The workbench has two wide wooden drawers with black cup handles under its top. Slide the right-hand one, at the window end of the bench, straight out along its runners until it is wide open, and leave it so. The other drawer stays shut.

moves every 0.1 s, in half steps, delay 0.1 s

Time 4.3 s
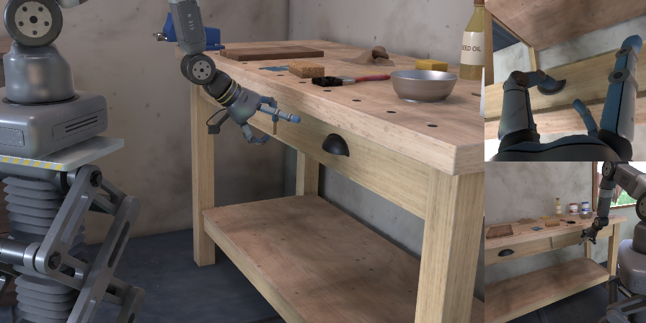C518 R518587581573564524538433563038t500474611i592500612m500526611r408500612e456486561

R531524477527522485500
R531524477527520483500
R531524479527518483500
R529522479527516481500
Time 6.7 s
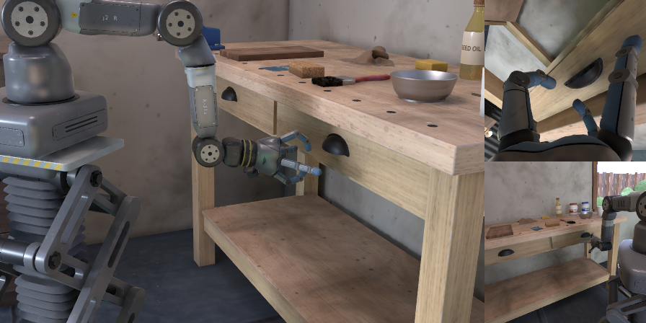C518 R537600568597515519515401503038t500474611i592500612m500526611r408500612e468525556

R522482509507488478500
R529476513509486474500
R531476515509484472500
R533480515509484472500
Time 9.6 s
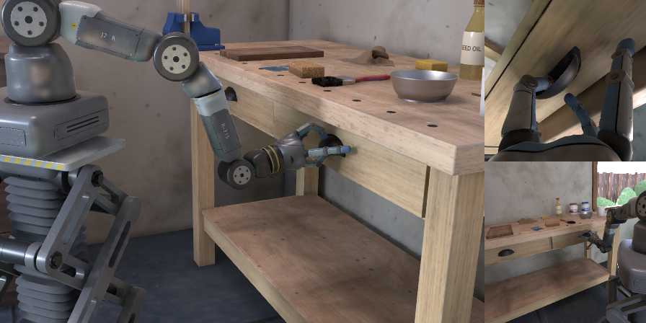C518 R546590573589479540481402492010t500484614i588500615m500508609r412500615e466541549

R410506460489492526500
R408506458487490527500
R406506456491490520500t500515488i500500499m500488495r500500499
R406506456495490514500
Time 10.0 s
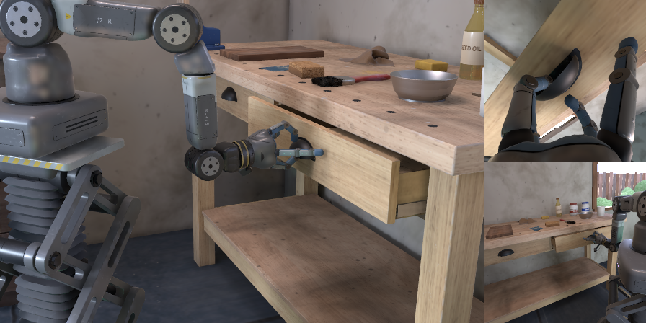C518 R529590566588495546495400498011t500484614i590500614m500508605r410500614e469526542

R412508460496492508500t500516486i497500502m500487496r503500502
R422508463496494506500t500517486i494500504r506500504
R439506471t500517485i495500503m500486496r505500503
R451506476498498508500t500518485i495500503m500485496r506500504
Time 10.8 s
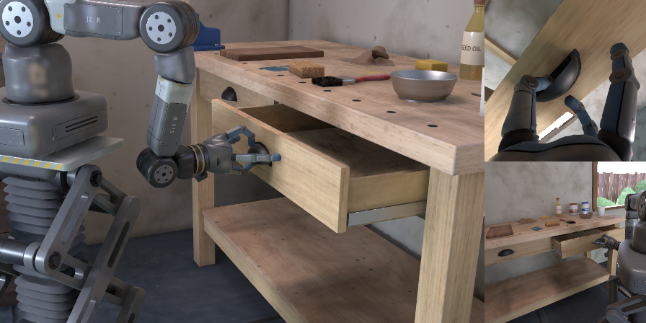C518 R507590557586496551497400498011t500484614i581500619m500509605r412500615e467524526

R494506494496496508500t500520481i497500502m500483494
R494506494
Rt500521480i498500501m500482493
Rt500517486m500485495r504500503
R492510492496498508500t500506496i500500499m500494499r501500501
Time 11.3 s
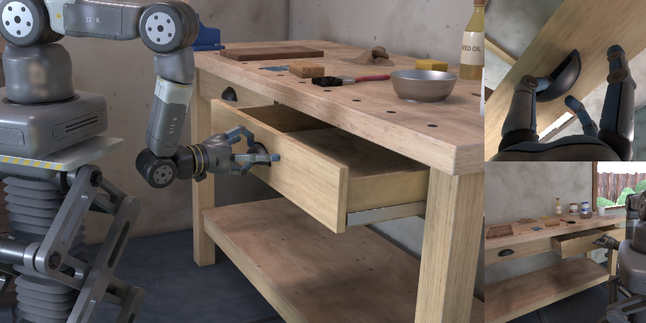C518 R507590557586496551496400498011t500484614i578500621m500509605r412500615e467524526

R492514492t500499500m500500501r501500500
R492516492t500497499i502500499m500502500r499500499
R492518492t500495499m500503500r500500499
R494514494t500490497i507500497m500511502r496500497
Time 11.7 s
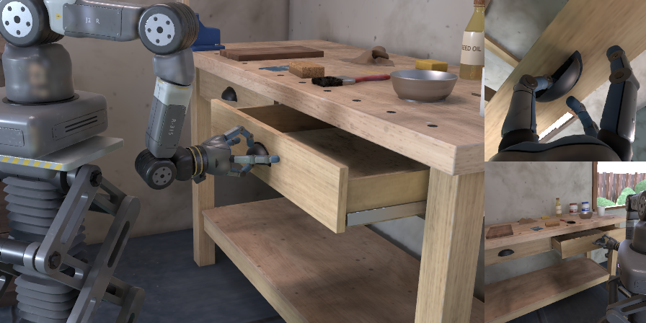C518 R506591557586497551497400499019t500481616i578500620m500513607r412500615e467525525

R496510494t500491496i510500494m500511502r494500496
R496506496t500493496i511500493m500511502
R496504498t500500497i511500493m500506502r495500496
R492502496t500503499m500501501
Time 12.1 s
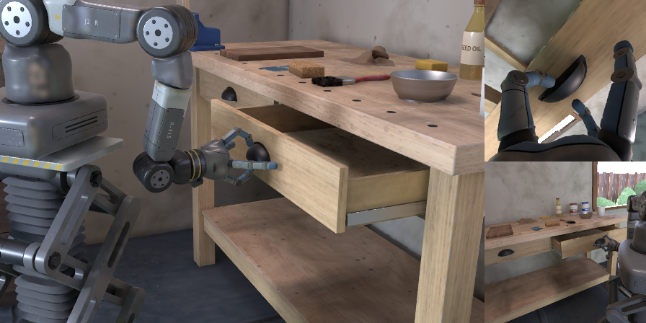C518 R505593556586499552500400500041t500471612i587500616m500525610r407500611e466526524

R488500493i506500495
R484496491498502506500m500498500r498500498
R480490489495506512500t500495501m500506502
R477482485489508518500t500491507m500516512
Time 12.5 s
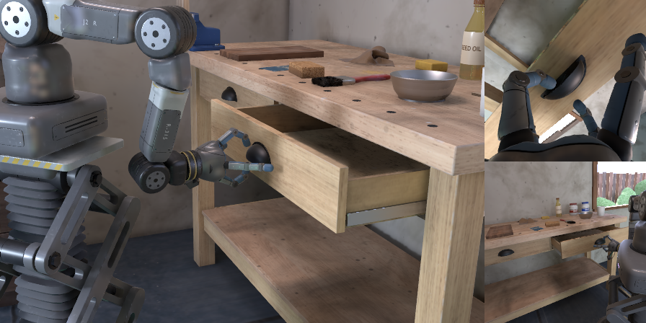C518 R503594555586502551502400500039t500474611i595500610m500526611r406500610e466526522

R477476485483506521500t500477511m500526511
R485470485475504517500t500470510m500537509
R495468486469502515500t500463506m500533503
R501466488467500513500t500475501
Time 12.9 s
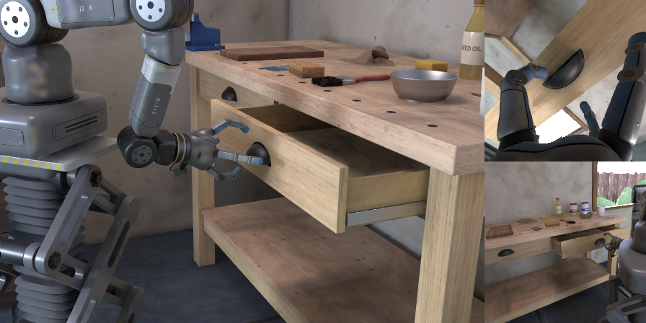C518 R499590551587520546515402513084t500453622i596500609m500550623r406500610e464512520

R504466490464498511500t500486499
R503466488464498509500
R503466488464496507500
R504468490462496508500t500499500
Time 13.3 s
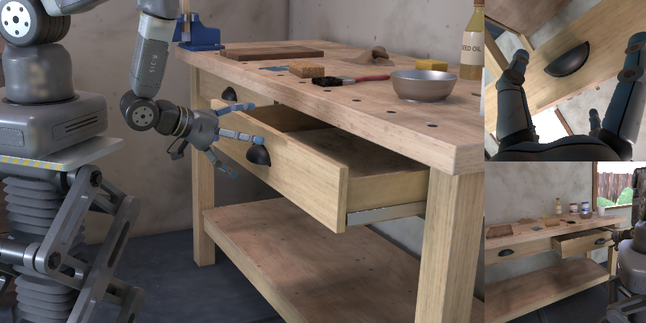C518 R499583548584538539524410538126t500428623i596500609m500573623r406500610e460493524

R504470490462496508500
R506472490464496507500
R508472490464494509500
R510472492464494509500
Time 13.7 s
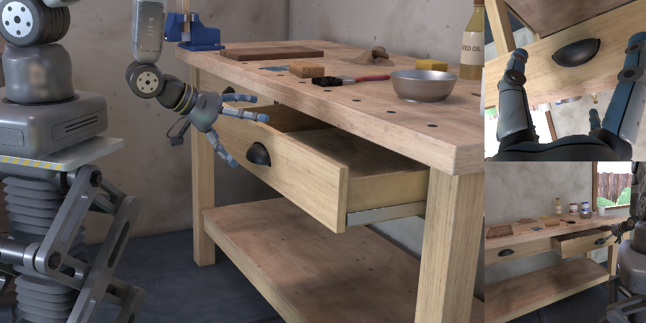C518 R500577546580553529527426561126t500427623i596500609m500573623r406500610e452479530

R514472493464494509500
R520474495464494511500
R526474495465496513500
R530474497467496517500
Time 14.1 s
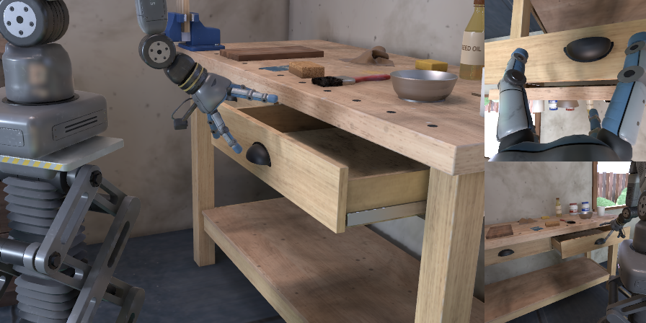C518 R503572544574565516528447580126t500427623i596500609m500573623r405500610e444469537

R534474499471496523500
R536480498477496527500
R536486500481496531500
R534496503489496534500
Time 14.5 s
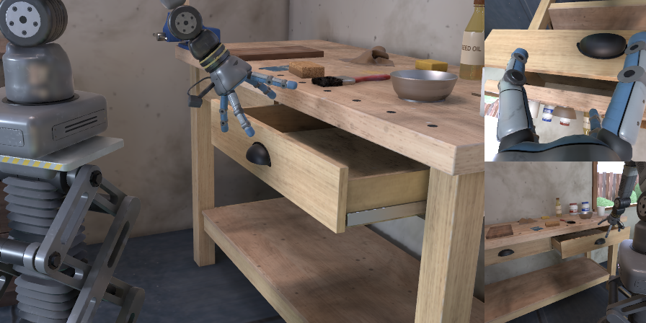C518 R510567543562578503532471590126t500427623i596500609m500573623r405500610e439465542

R530508505498496538500
R530520505506496538500
R528528505509496536500
R522546505511494528500
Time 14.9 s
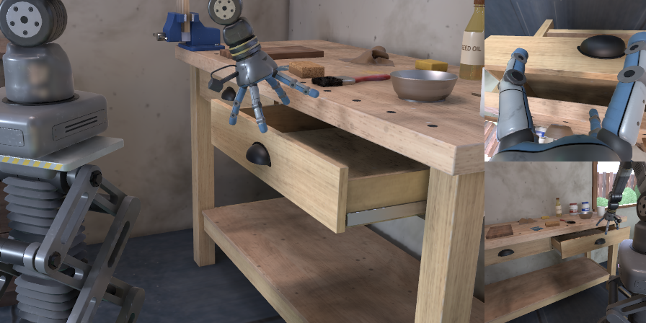C518 R517569544539592502535483592126t500427623i596500609m500573623r405500610e445470543

R516564505511496520500
R508568504506498510500
R502562502502498504500
R498548500
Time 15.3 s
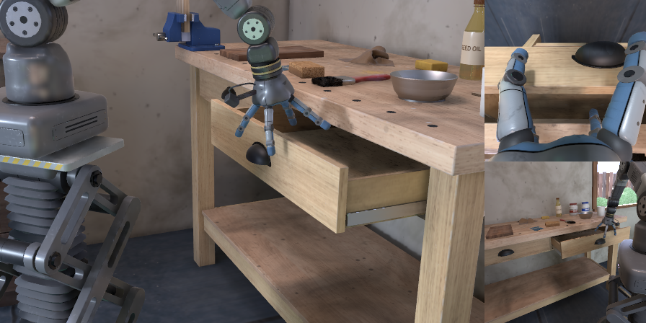C518 R520582545524597510535482592126t500427623i596500609m500573623r405500610e455481542

R498534500
R498518500
hold
hold
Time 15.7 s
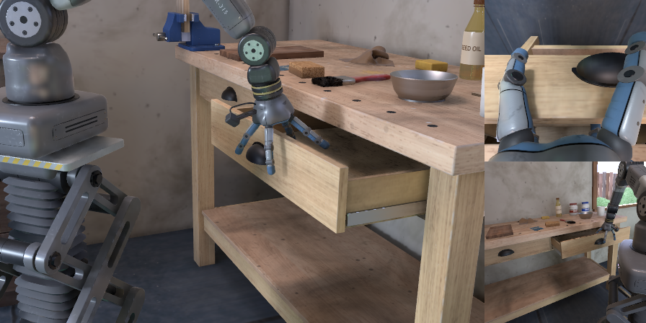C518 R520590546524597510535482592126t500427623i596500609m500573623r405500610e459486542

hold
R492498498496500510500
R486498495493500520500
R480498491489500524500
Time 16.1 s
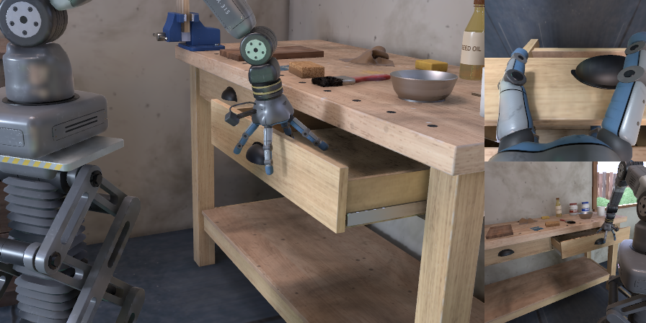C518 R519590546519598508536485592126t500427623i596500609m500573623r405500610e459486542

R476498489489500524500
R463498484491500520500
R451498478493500516500
R435496471
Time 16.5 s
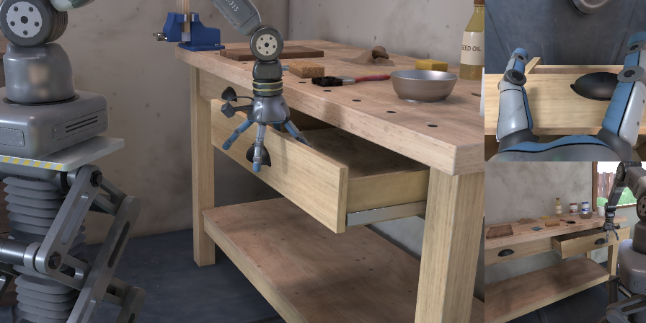C518 R513590542503600501537498593126t500427623i596500609m500574623r405500610e460488543

R412500464m500496502
R402500458m500493503
R402500458m500492503
R406502460m500491503
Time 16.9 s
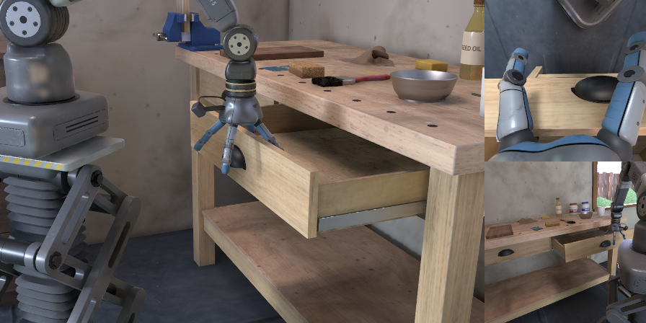C518 R497590535500600500538500592126t500427623i596500609m500577621r405500609e455480540

R408502462m500492503r498500498
R414500464m500492504
R423500467m500491504
R439500475r498500497
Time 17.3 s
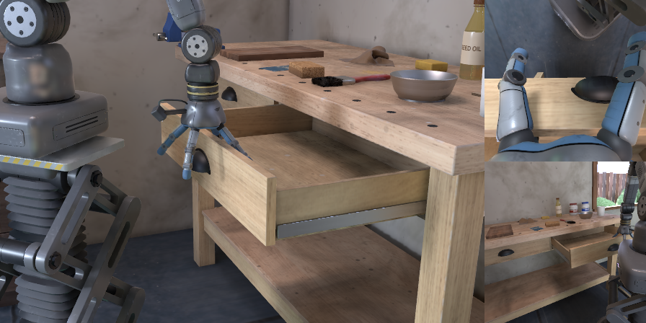C518 R479590528500600500538499592126t500427623i596500609m500576621r405500609e448473535

R453500480m500490504
R467500485r498500498
R478502491m500490504r499500499
R486502495
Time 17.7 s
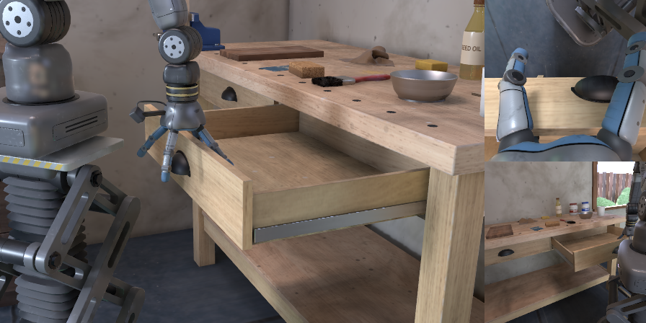C518 R471590525500600501538499593126t500427623i596500609m500574622r405500610e444470532

hold
Rm500490505
Rm500489505
R496500498r498500498
R500498500r496500497
R506492502m500488504
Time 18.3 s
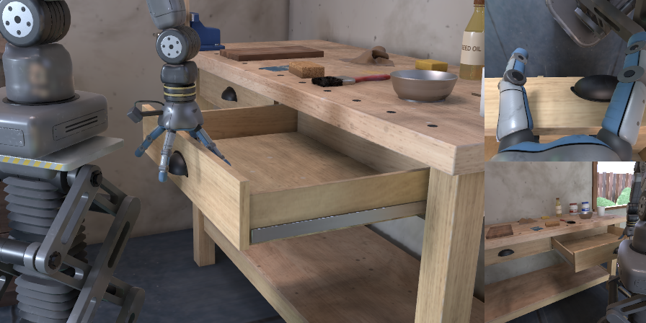C518 R471590525500600501538499592126t500427623i596500609m500574623r406500611e444470532

R512474503r498500498
R514456503
R512432505m500502499
R508416506m500508497
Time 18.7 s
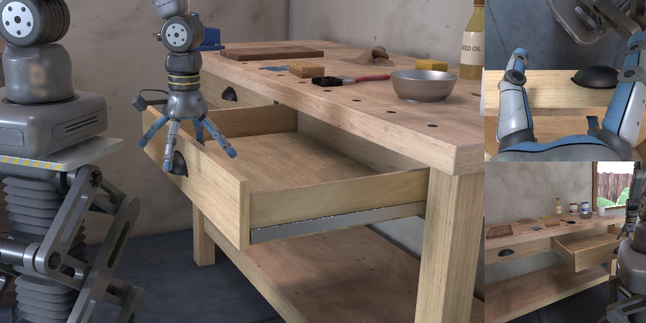C518 R473583526500600500537500593123t500427623i596500609m500563627r404500608e441467533

R504412502m500509497
R502420500
R500438500
R500458500
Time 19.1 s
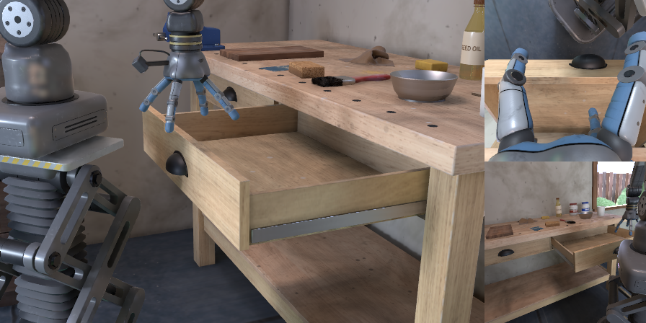C518 R474565526501600500537500593126t500427623i596500609m500572624r404500608e429460536

R502478500
hold
R500500500
hold
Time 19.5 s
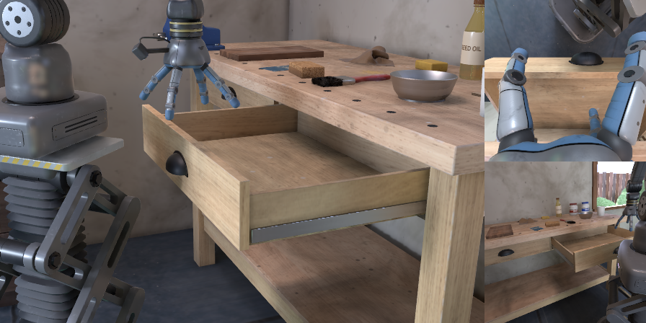C518 R474561526500600500537500593126t500427623i596500609m500572624r404500608e425458537

hold
hold
hold
hold
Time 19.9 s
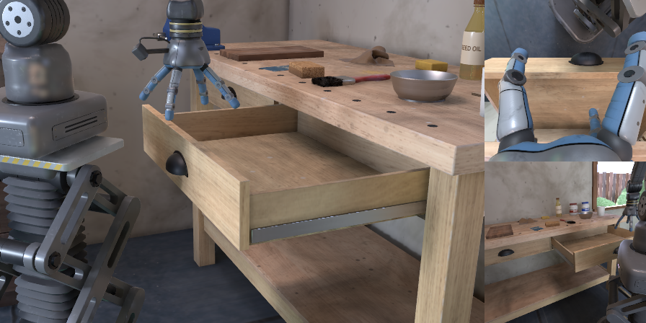C518 R474561526500600500537500593126t500427623i596500609m500572624r404500608e425458537

hold
hold
hold
hold
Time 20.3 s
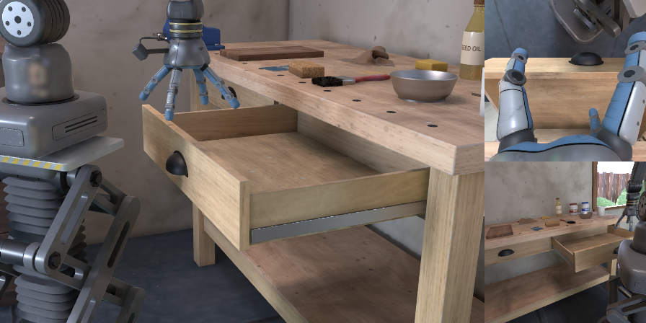C518 R474561526500600500537500593126t500427623i596500609m500572624r404500608e425458537

done
